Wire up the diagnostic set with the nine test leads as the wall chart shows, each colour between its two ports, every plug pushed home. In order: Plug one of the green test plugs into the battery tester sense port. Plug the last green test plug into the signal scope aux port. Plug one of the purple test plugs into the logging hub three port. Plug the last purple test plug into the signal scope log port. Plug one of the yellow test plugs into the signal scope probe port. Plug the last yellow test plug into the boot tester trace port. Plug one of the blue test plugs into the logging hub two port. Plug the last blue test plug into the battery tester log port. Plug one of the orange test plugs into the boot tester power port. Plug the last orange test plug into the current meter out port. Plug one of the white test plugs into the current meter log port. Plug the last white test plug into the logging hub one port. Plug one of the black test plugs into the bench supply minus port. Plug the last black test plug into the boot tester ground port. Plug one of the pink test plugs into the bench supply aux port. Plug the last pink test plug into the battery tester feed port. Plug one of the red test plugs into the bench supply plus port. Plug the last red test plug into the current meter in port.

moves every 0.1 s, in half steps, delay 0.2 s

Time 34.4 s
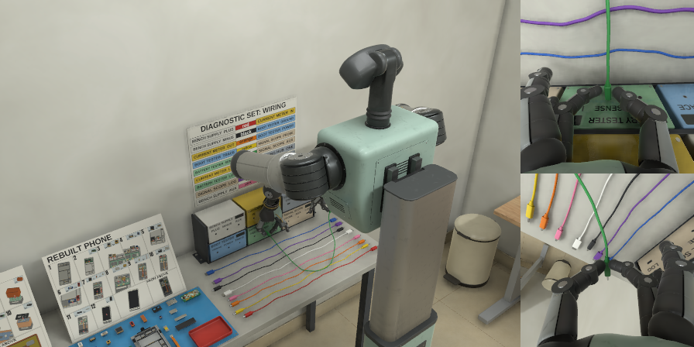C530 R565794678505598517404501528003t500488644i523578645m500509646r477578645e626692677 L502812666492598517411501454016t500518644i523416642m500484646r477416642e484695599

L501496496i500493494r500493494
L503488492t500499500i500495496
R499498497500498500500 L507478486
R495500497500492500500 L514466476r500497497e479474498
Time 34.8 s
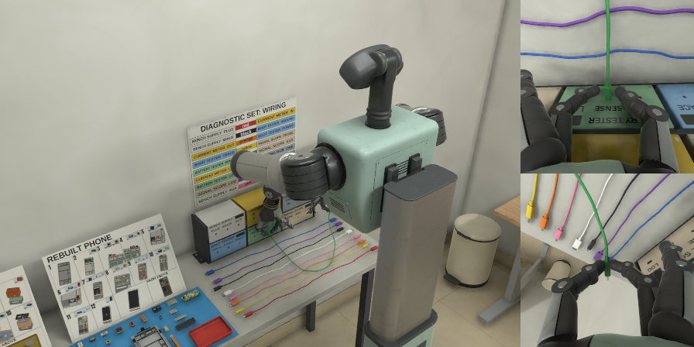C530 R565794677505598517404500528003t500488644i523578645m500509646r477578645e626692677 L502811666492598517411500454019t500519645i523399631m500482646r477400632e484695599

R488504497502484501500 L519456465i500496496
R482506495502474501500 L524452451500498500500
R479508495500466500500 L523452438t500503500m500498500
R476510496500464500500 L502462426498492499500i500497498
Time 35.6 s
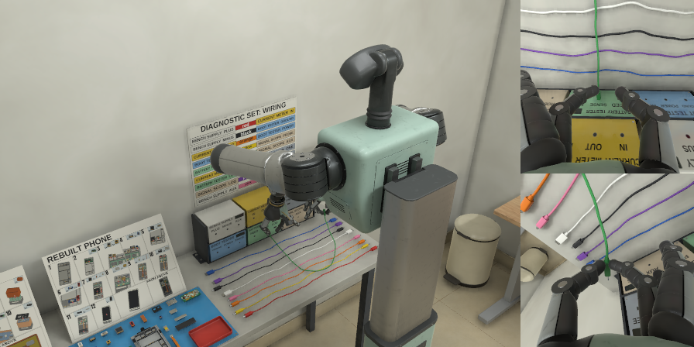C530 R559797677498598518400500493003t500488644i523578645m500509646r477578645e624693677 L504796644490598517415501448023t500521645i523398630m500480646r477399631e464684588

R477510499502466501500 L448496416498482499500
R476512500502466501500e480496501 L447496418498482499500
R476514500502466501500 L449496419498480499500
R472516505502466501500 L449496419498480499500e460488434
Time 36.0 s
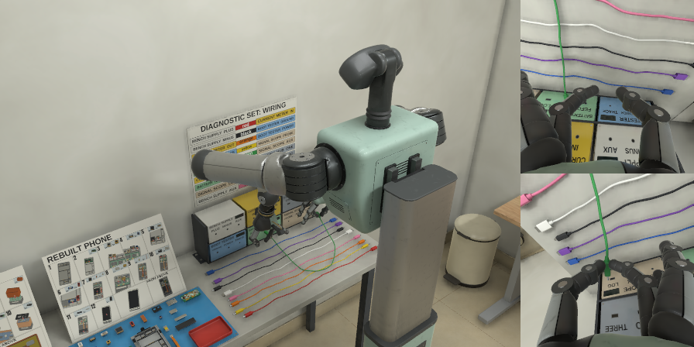C530 R553800677494598517406500466003t500488644i523578645m500509646r477578645e621693677 L493795626489598515423501436024t500522645i523398629m500480646r477399631e452683573

R473520508500466500500 L447496418499482502500e463486431
R473524515500472500500 L448496421499482502500e466490426
R474530521500480500500 L449496419498482499500e469490418
R475530522502488501500 L450496417498482499500e472490413
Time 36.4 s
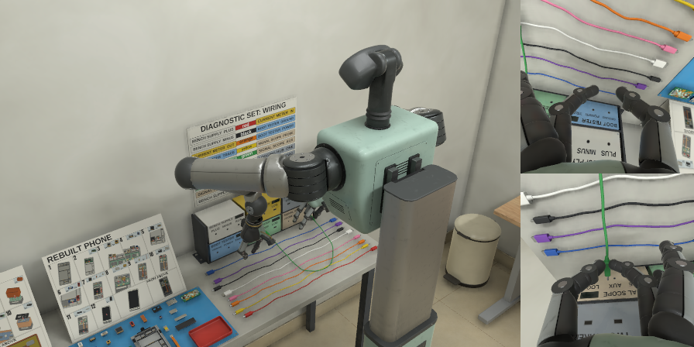C530 R547805679489598516417500444003t500488644i523578645m500509646r477578645e616693676 L481795609487598513433501426024t500522645i523398629m500480646r477399631e444680557

R483524522 L449496419500482500500e478486415
R490520518499500502500 L454496425500486500500
R493514514 L459496436500490500500e492498417
R495506507 L467496449500490500500e498506426
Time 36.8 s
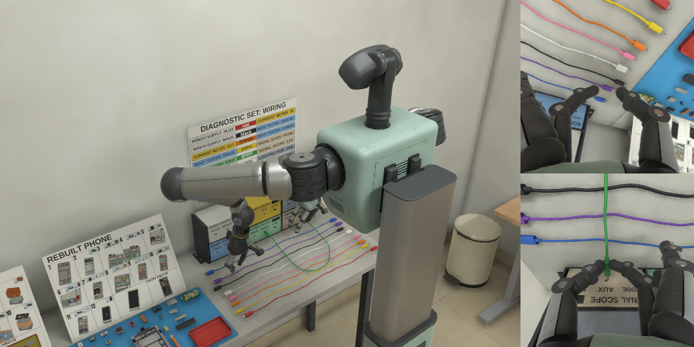C530 R542811684488598515422500437003t500488644i523578645m500509646r477578645e611696675 L469794591486598511444501417024t500522645i523398629m500480646r477399631e439677537

L477498460e501502450
L489498478499498502500e498500474
hold
hold
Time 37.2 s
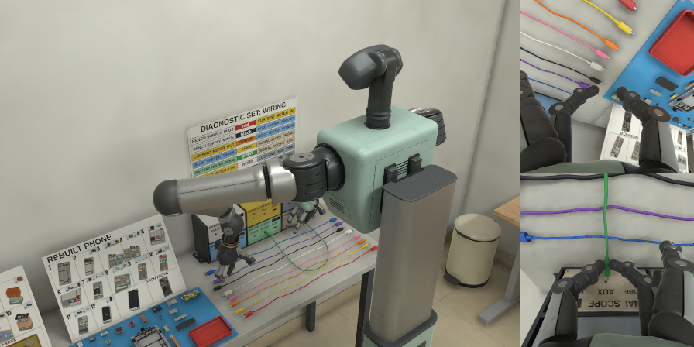C530 R541813685488598515422500438003t500488644i523578645m500509646r477578645e610697674 L462794581485598510448501415024t500522645i523398629m500480646r477399631e438678524

hold
hold
hold
R503498499 L503498499
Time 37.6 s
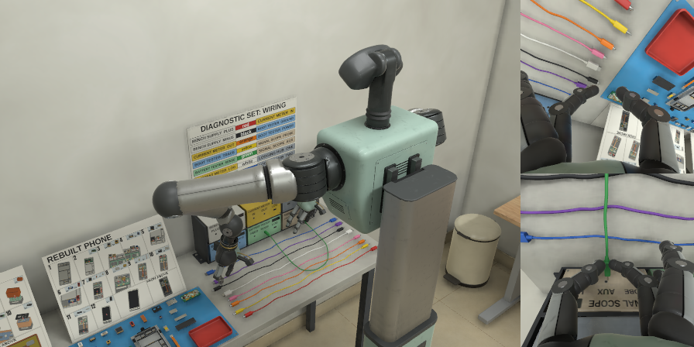C530 R541813685488598515422500438003t500488644i523578645m500509646r477578645e610697674 L462794581485598509448500414024t500522645i523398629m500480646r477399631e438678524

R504498501 L504498501
hold
hold
hold
R501500503t500525485m500463475
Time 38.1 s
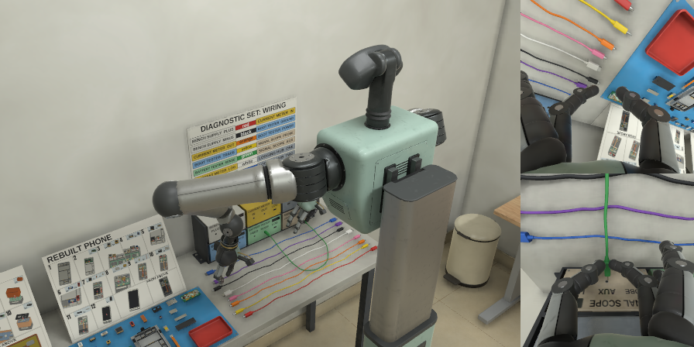C530 R541813685488598515422500438003t500488644i523578645m500509646r477578645e610697674 L463794581485598509448500414024t500522645i523398629m500480646r477399631e438678525

R498500506499502502500t500527484m500461472
R497500508
R497498508t500527484m500460471
R497498505
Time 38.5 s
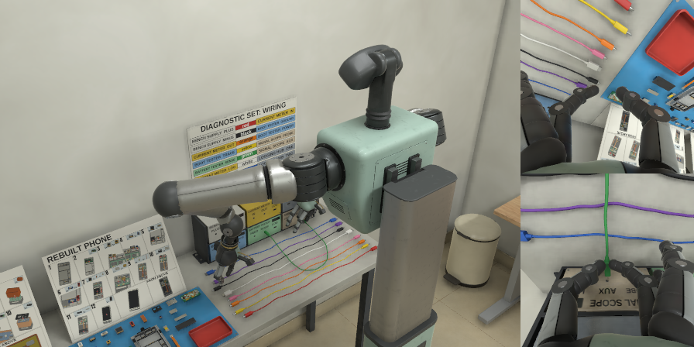C530 R541813687487598515421499438003t500489644i523578645m500509646r477578645e610697674 L463794581485598509448500414024t500522645i523398629m500480646r477399631e438678525

R498498506
R498498506
R497498505
hold
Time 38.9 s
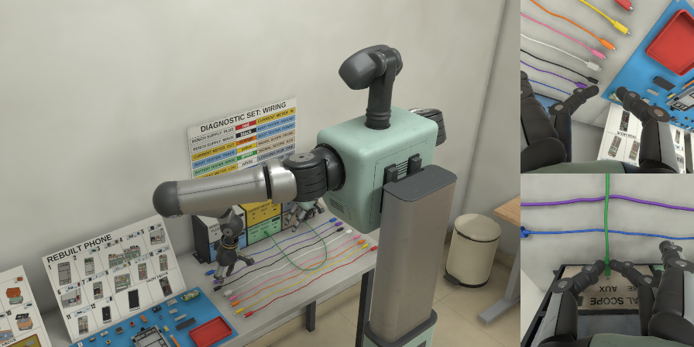C530 R540813688487598514421499438003t500489644i523578645m500509646r477578645e609697674 L463794581485598509448500414024t500522645i523398629m500480646r477399631e438678525

hold
R497496505500498500500
R494496508500496500500
R493496510
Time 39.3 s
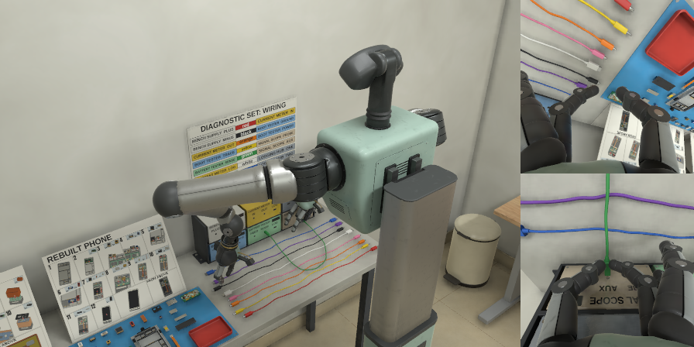C530 R540813688488598514422499438003t500489644i523578645m500509646r477578645e608697674 L463794581485598509448500414024t500522645i523398629m500480646r477399631e438678525

R494496508501498503500
R493496510
R491496513502496501500
R487496515
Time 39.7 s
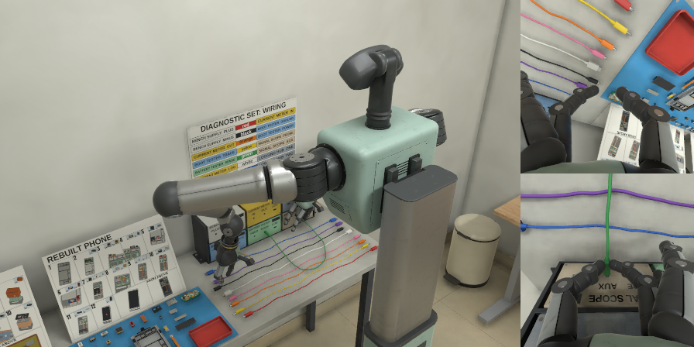C530 R539813689487598513423499436003t500489644i523578645m500509646r477578645e608697674 L463794581485598509448500414024t500522645i523398629m500480646r477399631e438678525

R486496517502498501500
R486496517
R485496519502498504500
hold
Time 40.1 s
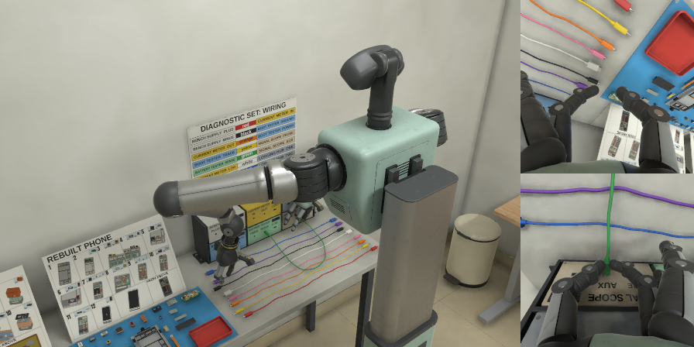C530 R538813690488598513424499435003t500489644i523578645m500510646r477578645e607697674 L463794581485598509448500414024t500522645i523398629m500480646r477399631e438678525

hold
R495496507 L500496500499492502500
R497496501t500521489m500468480 L500494500497482505500
R498496499t500507497m500488495 L502492501494474508500
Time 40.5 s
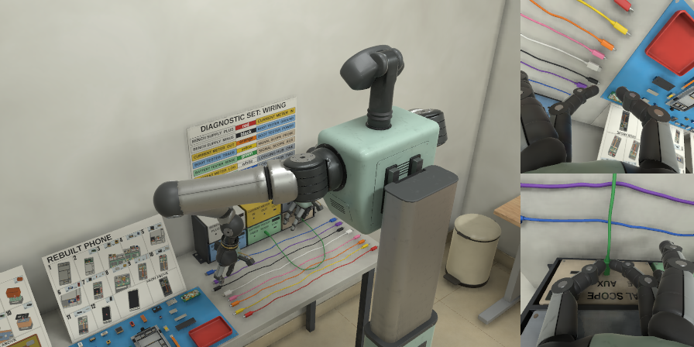C530 R538813691487598513425499434003t500489643i523578645m500510646r477578645e606697674 L463793581485598509449500414024t500522645i523398629m500480646r477399631e438678525

Rt500499500m500500501 L503488499490468510500
Rm500501500 L502488497490466510500
L502488497492468512500
R503488495t500500499m500500499 L502490497492468512500e511502566
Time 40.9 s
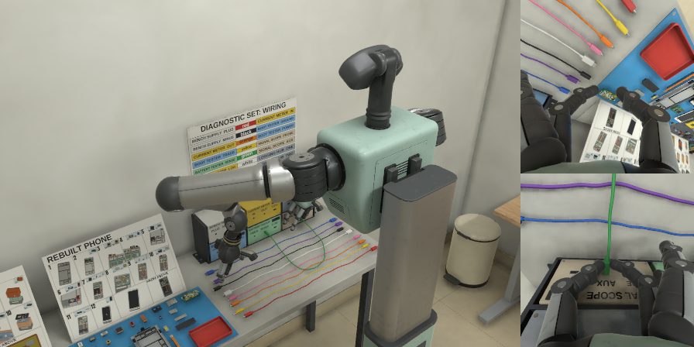C530 R538813690486598513425499434006t500487644i523578645m500511647r477578645e607697674 L462792581478597500468493405024t500522645i523398629m500480646r477399631e438679533

R509476487t500497500i500503499m500503499r500503499 L502490497491466513500e513502570
R519464476t500496500m500504500 L501488498491466513500e517492575
R526454465i500513493m500505501r500512494 L501488498490466510500e517476575
R534448453500504500500t500497501i500516490r500514492 L501486498490466510500e520470574
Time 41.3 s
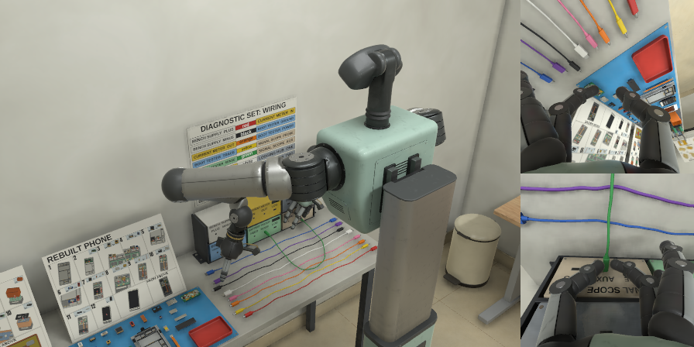C530 R539809689486598514425498434009t500486644i523580645m500513646r477579644e609695675 L462790580471595487494485401024t500522645i523398629m500480646r477399631e440680546

R539448447498510499500t500497501i500515490m500503500r500514492 L501488498492466512500e523476569
R535460456497522501500t500495501i500511491m500504500r500512492 L501488498492466512500e523480559
R527474468496530499500i500507494r500510492 L499488497492466512500e525482556
R520486477496534499500i500506495 L498490496493468510500e521486544
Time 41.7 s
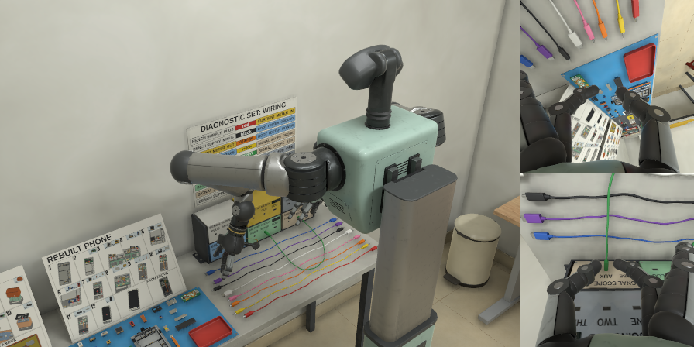C530 R547798678487598514419497441018t500482645i523596635m500518646r477595635e620690678 L462787580468590472524479405024t500522645i523398629m500480646r477399631e446673564

R514490483496536499500r500504496 L497490498492472509500
R513490485496536499500 L499490497493478507500
R513490485494534501500r500502499 L502494497497484505500e509496516
R516490484494534501500 L501496496
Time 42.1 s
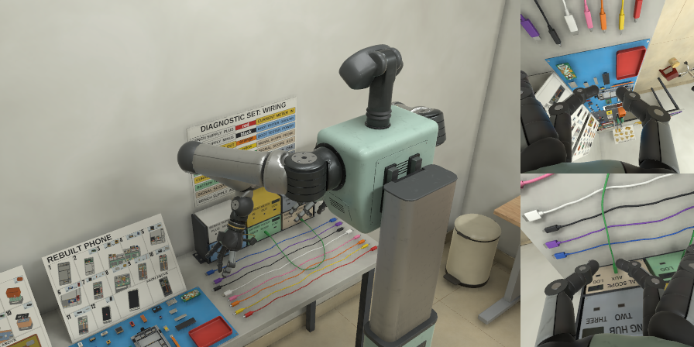C530 R550795674491599514406496465023t500479645i523602629m500520647r477601630e622690677 L462785579469586460545476414024t500522645i523398629m500480646r477399631e449672571

R515490486496536499500
R515490486496536499500e497498501 L501498498500500500500
R515490486497534501500
R513490487497536501500
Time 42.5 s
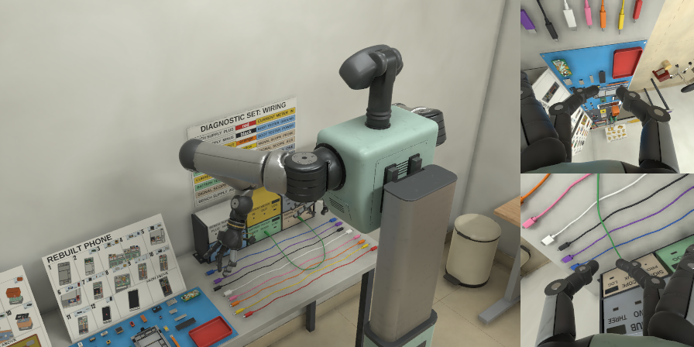C530 R553794672493599512401495488023t500479645i523602629m500520647r477603629e623691677 L462785579470586458549476416024t500522645i523398629m500480646r477399631e450671572

R515492486494536501500
R515490486494536501500
R515490486496534499500
R515490486496534499500 L501498498
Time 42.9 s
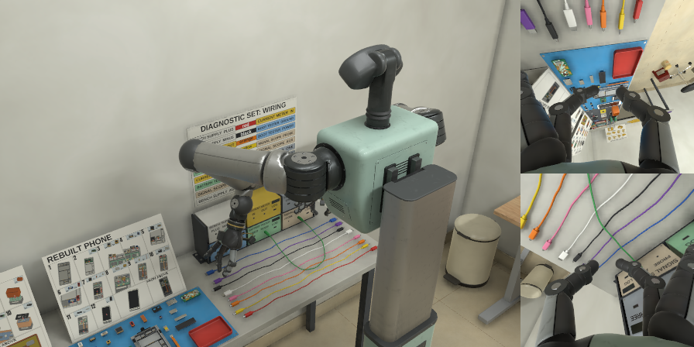C530 R556791669496599510402494519023t500479645i523602629m500520647r477603629e625692677 L462785579470586458549476416024t500522645i523398629m500480646r477399631e450671572

R515490486496536502500e501488503
R515490486496536502500e498480506
R515490486496534499500e502490504
R516490484496534499500e504496501
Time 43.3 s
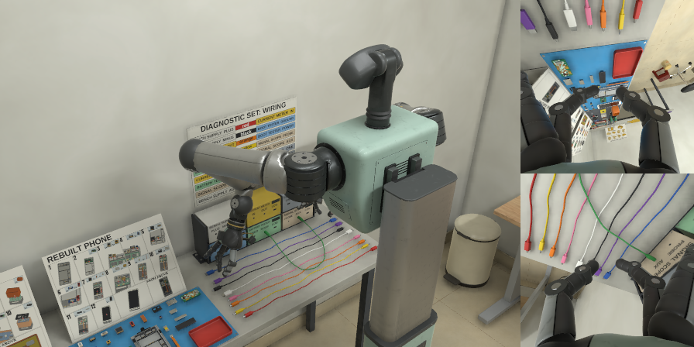C530 R559789666498600508411494545023t500479645i523602629m500520647r477603629e626689678 L462785579470586458549476416024t500522645i523398629m500480646r477399631e450671572

R516488487496536499500e505488503
R517488485494536501500e502482504
R516490484496534502500e508486503
R516490484497532501500
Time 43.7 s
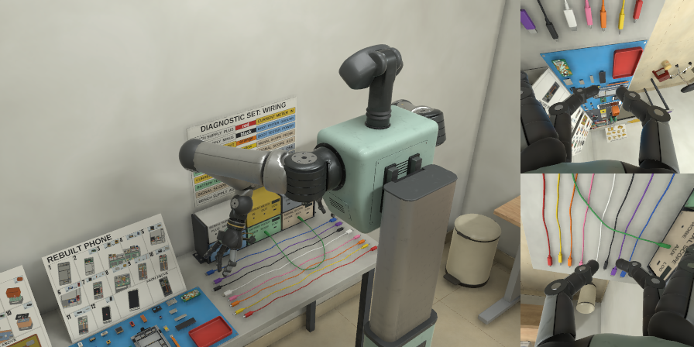C530 R562788663499600505424496565023t500479645i523602629m500520647r477603629e627688678 L462785579470586458549476416024t500522645i523398629m500480646r477399631e450671572

R516490484497528501500
R515490486497522501500
R512492489497518501500
hold
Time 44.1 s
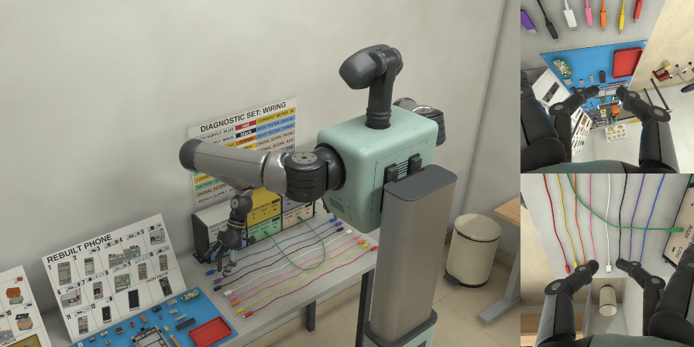C530 R566785660499600502442498581023t500479645i523602629m500520647r477603629e631686678 L462785579470586458549476416024t500522645i523398629m500480646r477399631e450671572

hold
hold
hold
hold
R499498497 L499498497
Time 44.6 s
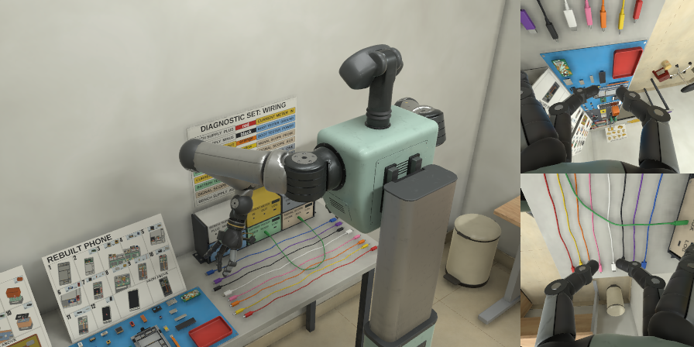C530 R566785659499600501445498584023t500479645i523602629m500520647r477603629e631686678 L461785579470586458549476416024t500522645i523398629m500480646r477399631e450671572

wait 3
L501500498 B500496500
B499484500
R503500499 B498469500
B497458499
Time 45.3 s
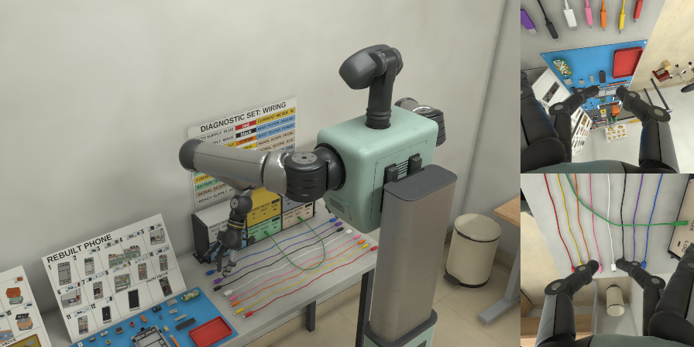C530 R566785659499600502445498584023t500479645i523602629m500520647r477603629e632686678 L462785579470586458549476416024t500522645i523398629m500480646r477399631e450671572

B496453499
B496455499
B497465500
B499481500
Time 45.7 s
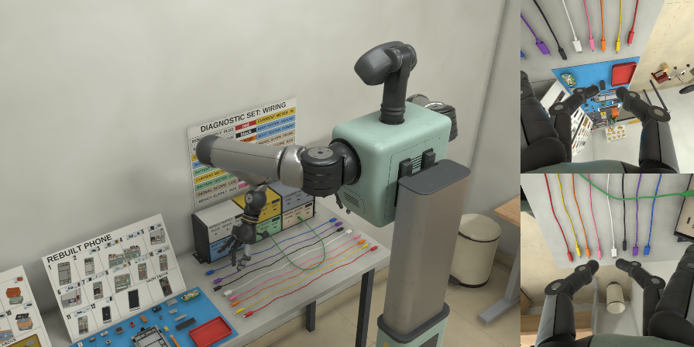C530 R584785670499600501445498584023t500479645i523602629m500520647r477603629e651686689 L479784589470586458548476416024t500522645i523398629m500480646r477399631e469671583

hold
hold
hold
hold
